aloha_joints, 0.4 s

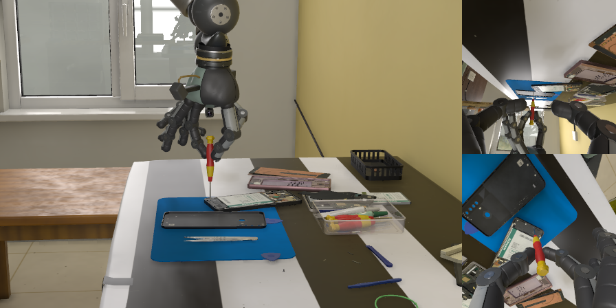R joints 80 2 -105 106 -71 -13 49, 338 78 799, -4 10 -99, -80 60 9, 5, tips 0 -12 144, 23 78 145, 0 11 146, -23 78 145. L joints 74 81 -117 112 -31 24 -64, 348 270 788, 0 -71 -71, 100 0 0, 29, tips 0 24 129, 23 -102 129, 0 -23 131, -23 -103 129. Torso joints 727. Base. Camera 321 -1054 1051, 4 97 -22, 100 -4 0
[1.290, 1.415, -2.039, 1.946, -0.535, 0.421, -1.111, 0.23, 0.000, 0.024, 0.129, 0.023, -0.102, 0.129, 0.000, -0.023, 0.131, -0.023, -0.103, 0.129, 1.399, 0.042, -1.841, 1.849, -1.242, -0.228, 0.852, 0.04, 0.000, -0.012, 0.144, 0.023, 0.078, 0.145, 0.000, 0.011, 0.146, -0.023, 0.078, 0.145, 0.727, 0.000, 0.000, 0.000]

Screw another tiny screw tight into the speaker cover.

[1.290, 1.414, -2.040, 1.944, -0.534, 0.422, -1.111, 0.23, 0.000, 0.024, 0.129, 0.023, -0.102, 0.130, 0.000, -0.023, 0.131, -0.023, -0.103, 0.129, 1.339, 0.033, -1.809, 1.889, -1.331, -0.385, 1.804, 0.00, 0.000, 0.006, 0.136, 0.023, 0.078, 0.145, 0.000, -0.018, 0.130, -0.023, 0.078, 0.145, 0.727, 0.000, 0.000, 0.000]
